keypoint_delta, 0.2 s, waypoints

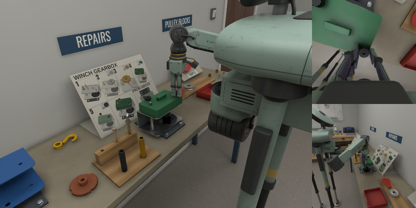R 79 374 823, -1 100 0, 39 0 92, 30. Base. Camera 536, -3 47 88, 100 5 0

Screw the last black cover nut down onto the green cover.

R500500500497500510503500490
